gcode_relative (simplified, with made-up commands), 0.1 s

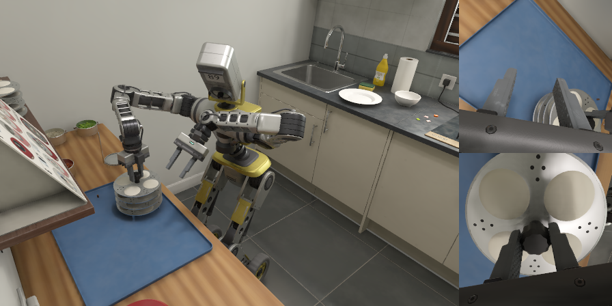R 456 -108 157, 0 0 -100, -100 -1 0, 32. L 443 103 271, 74 -9 -67, 17 -94 31, 46. Base. Camera 1098 818 931, -68 -51 -52, -61 79 3

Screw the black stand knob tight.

T1 G91 G1 X0.0 Y0.0 Z0.0 A0.0 B0.0 C0.0 S22.7
